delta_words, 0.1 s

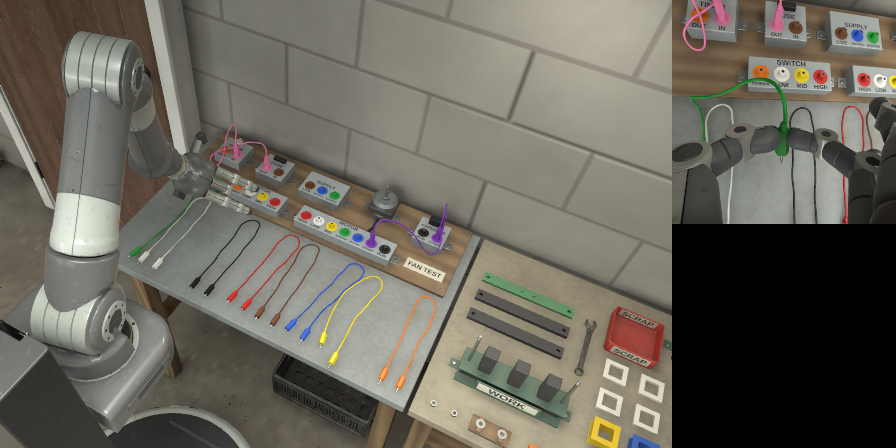R -237 1131 1046, 39 82 43, 86 -15 -49, 5, tips 0 -16 158, 30 95 176, 0 12 160, -30 105 172. Base. Camera 1289, 5 77 64, 100 -6 0

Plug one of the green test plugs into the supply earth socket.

R right 52 up 1 away 16 tipaway 7 cw 3 tipright 3 close 5t500508495i500500500m500486491r500497502 B500500500
